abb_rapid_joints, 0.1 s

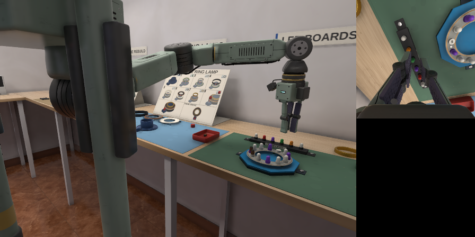R joints 10 105 90 81 79 91 -138, 598 -464 906, 5 -2 -100, -72 69 -5, 17. Torso joints 618. Base. Camera -129 -317 1096, 92 30 -25, 31 -95 0
MoveAbsJ [10.5,104.5,89.8,81.0,78.7,91.2,-138.1], vmax, fine, tool0;
g_MoveTo 17.4;
Set_torso [618.2];
Set_base [0.0,0.0,0.0];

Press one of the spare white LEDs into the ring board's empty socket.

MoveAbsJ [18.4,102.8,91.7,70.8,78.2,92.4,-135.7], vmax, fine, tool0;
Set_base [-0.2,0.1,0.0];
